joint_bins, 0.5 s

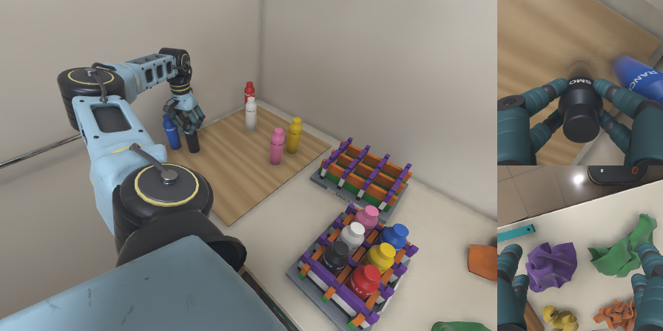R joints -8 126 23 119 -53 83 127, 379 -284 1163, 0 0 -100, 0 100 0, 112, tips 19 -66 131, 19 66 131, -19 66 131, -19 -66 131. L joints 71 107 -85 61 -79 81 85, 212 744 995, 0 0 -100, -66 76 0, 23, tips 18 20 131, 19 -19 131, -19 -21 131, -19 23 131. Torso joints 751. Base. Head 62 45. Camera 90 73 1454, 33 62 -71, 88 -47 0

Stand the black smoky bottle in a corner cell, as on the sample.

128 127 127 128 128 128 128 255 128 128 128 128 128 128 128 128 128 128 128 128 138 130 170 127 100 172 130 18 128 128 128 128 128 128 128 128 127 128 127 127 128 128 128 128 128 128
